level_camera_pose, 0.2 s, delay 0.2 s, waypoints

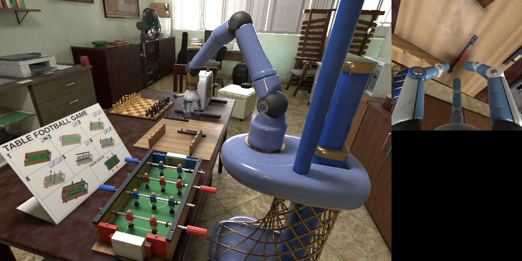R -15 478 1128, -3 100 1, 20 0 98, 36, tips 0 -26 146, 22 13 146, -22 13 146. Base. Camera 620, 1 45 89, 100 -3 0
R496619532497600501520500598036t500500500i500500500m500500500 B500500500

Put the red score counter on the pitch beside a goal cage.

R499635538500600500528500596035t500499500i499500500m500501499
